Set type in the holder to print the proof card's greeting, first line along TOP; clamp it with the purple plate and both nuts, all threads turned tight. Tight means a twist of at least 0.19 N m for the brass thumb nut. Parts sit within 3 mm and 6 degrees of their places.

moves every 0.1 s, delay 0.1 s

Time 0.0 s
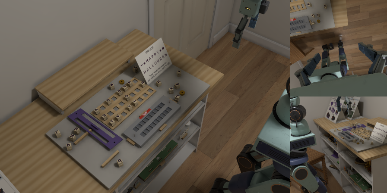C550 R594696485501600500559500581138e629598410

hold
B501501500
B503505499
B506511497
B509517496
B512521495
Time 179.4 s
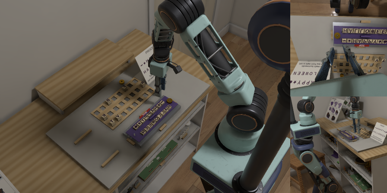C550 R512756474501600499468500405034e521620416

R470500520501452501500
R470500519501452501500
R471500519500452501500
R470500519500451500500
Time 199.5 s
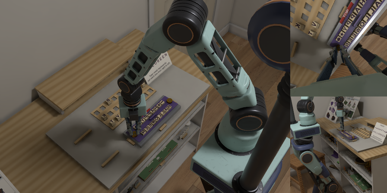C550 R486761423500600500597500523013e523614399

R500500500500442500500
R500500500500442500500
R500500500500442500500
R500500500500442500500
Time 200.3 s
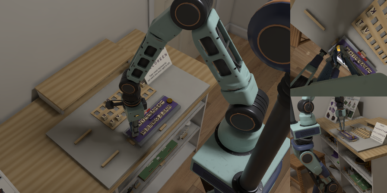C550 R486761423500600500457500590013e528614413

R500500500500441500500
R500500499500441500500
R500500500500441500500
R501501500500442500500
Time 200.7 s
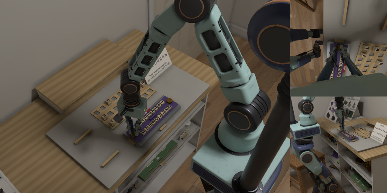C550 R486761423501600500402501522013e531616422

R500501500499442501500
R500500500499442501500
R501500500500442500500
R500501499500446500500
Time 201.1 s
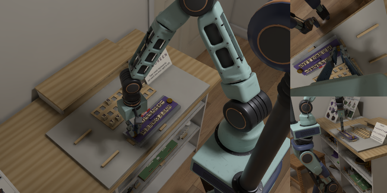C550 R486761423500600500421500438013e535618431

R500505500500467500500
R500509500500492500500
R500507499500523500500
R499504500500547500500
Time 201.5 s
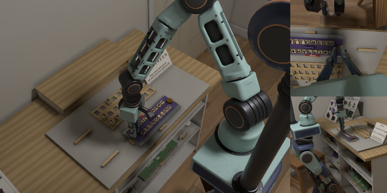C550 R486762423501600500461500408013e535621436

R499504500500558500500
R500504500500560500500
R500504500499561500500
R500504500499561500500
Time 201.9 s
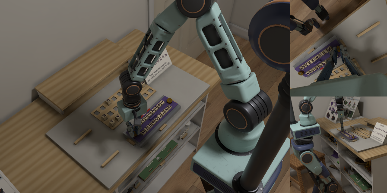C550 R486762423501600500408501461012e532618428

R500504500500561500500
R500504500500560500500e488496476
R500504500500561500500e488497477
R501504500500561499500
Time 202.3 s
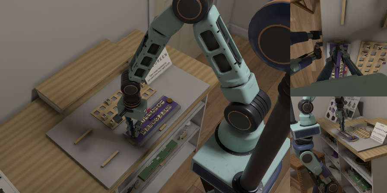C550 R486762423500600500412500548012e529616420

R501504500500560499500
R501504500500560499500
R501504499500560500500
R501504499500560500500
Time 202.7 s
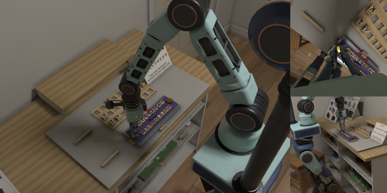C550 R486762423500600500482500598012e525615412

R501505499500561499500
R501505499499561499500
R501505499499560500500
R501505499500560500500
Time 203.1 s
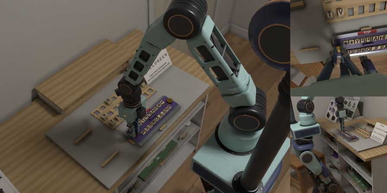C550 R486762423500600500566500575013e522615404

R500505499500561499500
R500505499499561500500
R500505499500560500500
R500505499500560500500
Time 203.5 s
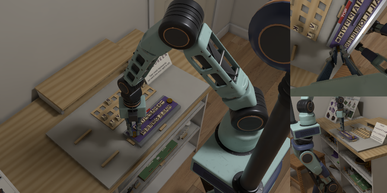C550 R486762423500600500600500496013e520616396

R500505499500561500500
R499505499500560500500
R499505499500560500500
R499505499500560500500
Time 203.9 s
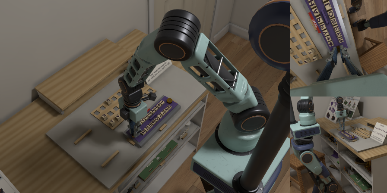C550 R486762423500600500560500420013e516618387

R499505500500560500500
R499505500500557500500
R499505500500536500500
R499505500500514500500
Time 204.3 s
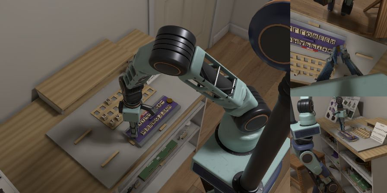C550 R486762423500600500478500403013e513622378

hold
hold
R499499501
R499495501500496500500
